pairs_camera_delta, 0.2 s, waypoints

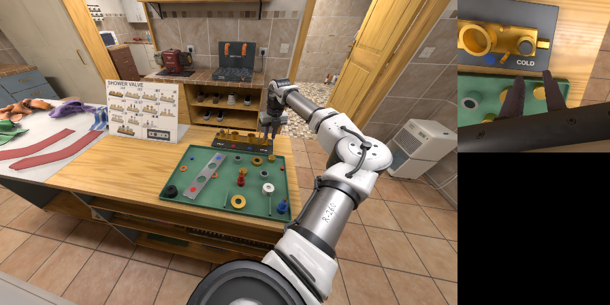R 191 -75 717, 2 73 68, 99 -10 8, 26. Base. Camera 1381, 0 -74 -67

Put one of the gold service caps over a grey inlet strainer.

position x=+7 y=+41 z=-22 rotation rx=+0.0 ry=+6.3 rz=+6.4 | base forward=+0 left=+0 turn_left=+0.0
